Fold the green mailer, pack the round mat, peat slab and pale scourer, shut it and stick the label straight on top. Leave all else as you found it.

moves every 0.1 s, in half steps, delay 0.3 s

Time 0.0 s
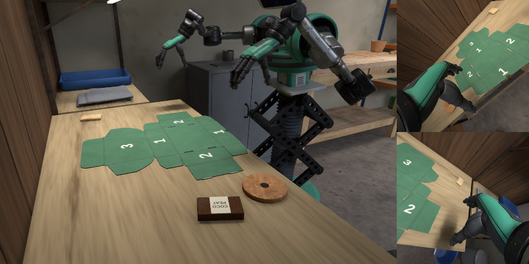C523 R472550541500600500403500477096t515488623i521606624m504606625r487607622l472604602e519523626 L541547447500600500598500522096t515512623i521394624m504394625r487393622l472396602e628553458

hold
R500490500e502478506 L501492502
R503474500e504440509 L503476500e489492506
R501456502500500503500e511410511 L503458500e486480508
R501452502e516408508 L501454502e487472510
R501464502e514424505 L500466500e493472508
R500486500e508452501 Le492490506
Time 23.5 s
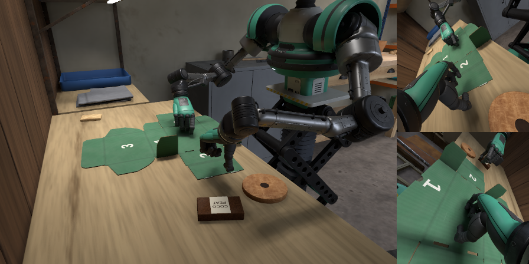C523 R491601478500600499526499403028t516517606i516577608m506544574r490540566l479539560e526565569 L515592403496599511539512409027t516482607i516424607m506456574r490460566l479461560e601558397

L498522501500498500500
L500544503
Rt501499500 L499552506
L496542505
Rt501500500i500499500 L494530509
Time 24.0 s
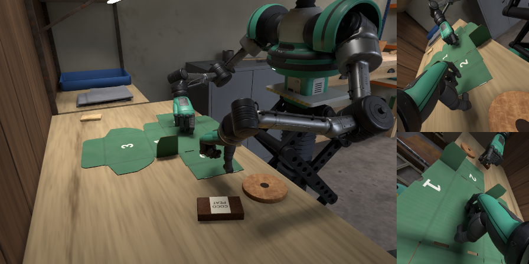C523 R491601478500600499526499403028t516517606i516577608m506544574r490540566l479539560e526565569 L514593403496599511539512409027t516482607i516424607m506456574r490460566l479461560e601558398

L493524513
L487514530
L482510546503500500500
Rt501499501 L485498537516500505500
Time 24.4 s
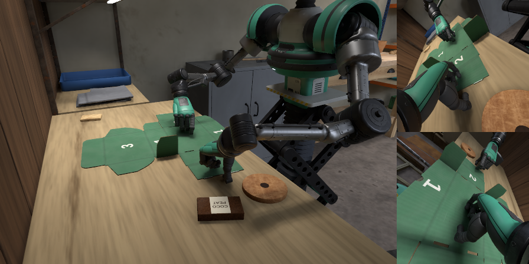C523 R491601478500600499526499403028t516517606i516577607m506544574r490540566l479539560e526565569 L514602405495599511540512409027t516482606i516424607m506456574r490460566l479461560e601561400

L492484519531500511500
L495470514539502515500
Ri499500501 L494458515541502517500t500495497
L493448520541502517500t500493496
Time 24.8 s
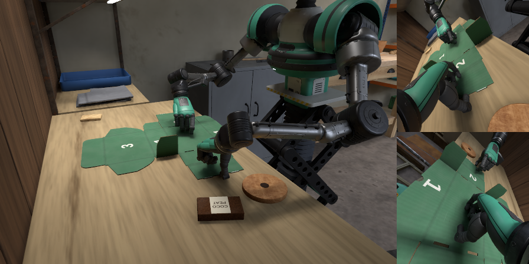C523 R491601478500600500526500403027t516517606i516575607m506544574r490540566l479539560e526564569 L512601409493599515540517410031t516486608i516424607m506456574r490460566l479461560e601562401

Ri499501501 L491444524538500516500t499492496
Ri499502501 L487440530529500511500t499494497
Ri499503501 L484440538518502507500t499495497
Rt500499500 L480438546504502499500t500498498
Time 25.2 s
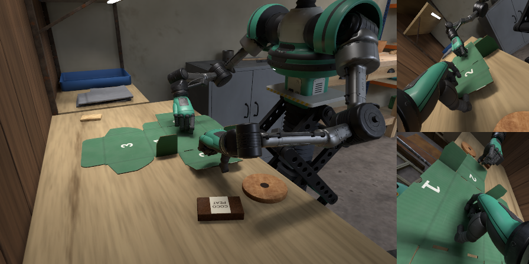C523 R491601478499600500526500403027t516517607i516574607m506544574r490540566l479539560e526564569 L512591411482590540536544418030t517484607i516424607m506456574r490460566l479461560e601564403

L479436549492500496500t500502501
Rt500498501i499503502 L477444558485500494500t500504502
L474452565481500492500
Ri499504502 L472464572477500490500t500502501
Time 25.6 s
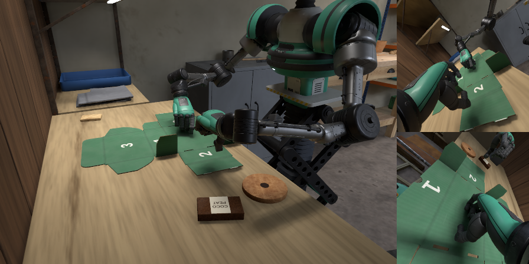C523 R491601478500600500526500403026t516518606i516575607m506544574r490540566l479539560e526565569 L509579420480586548534552421023t516478604i516424607m506456574r490460566l479461560e599565404

L469474574473500488500
L467486578473500488500
L465494580473498488500
Rt500498501i499505502 L466506581474498489500
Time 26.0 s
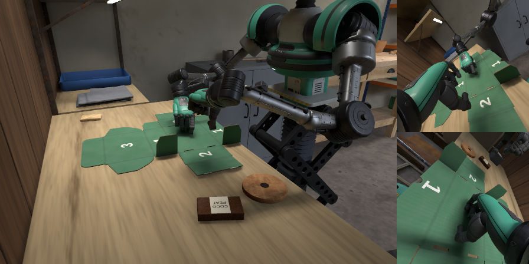C523 R491601478500600500526500403027t515517607i516575607m506544574r490540566l479539560e526564569 L504570433486593534537537415027t516482607i516424607m506456574r490460566l479461560e595563404

L466518581476500491500
L468530577485500494500
L473528563493500498500
Rt499499501 L490492520
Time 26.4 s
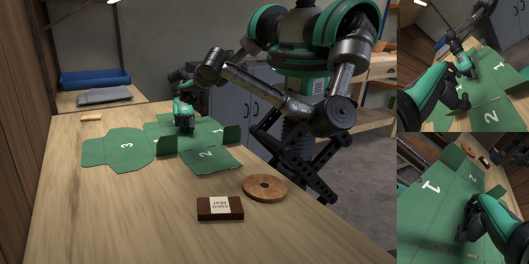C523 R491601478500600500526500403027t515517607i516575607m506544574r490540566l479539560e526564569 L499569446493598518540520410028t516482607i516424607m506456574r490460566l479461560e584560406

Ri499505501 L506452475
L514442446
L517458444
L516468445
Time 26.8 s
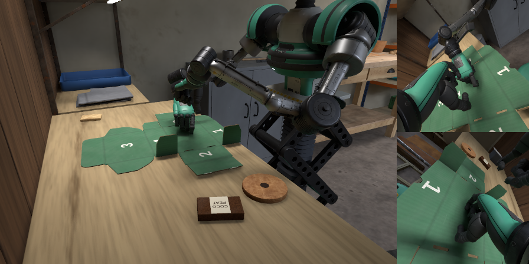C523 R491601478500600500526500403028t515517607i516576608m506544574r490540566l479539560e526565569 L495571457495599511540511409028t516482607i516424607m506456574r490460566l479461560e577560411

Ri499503502 L515472451
Ri499502502 L508482468
hold
hold
